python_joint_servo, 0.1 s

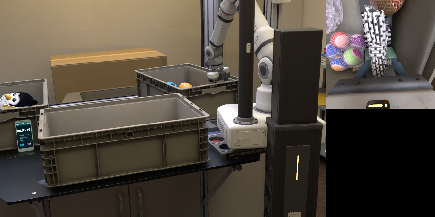R joints -19 37 108 -21 37 7, 556 120 124, 5 -21 -98, 48 -85 21, 63. Torso joints 561. Base. Camera -1403 472 626, 96 -2 -28, -3 -100 -5
arm.servo_j([-0.331, 0.649, 1.894, -0.361, 0.647, 0.120])
arm.gripper.move(0.063)
torso.move(0.561)
base.move(0.000, 0.000, 0.000)

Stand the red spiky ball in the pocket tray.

arm.servo_j([-0.339, 0.592, 1.885, -0.333, 0.710, 0.092])
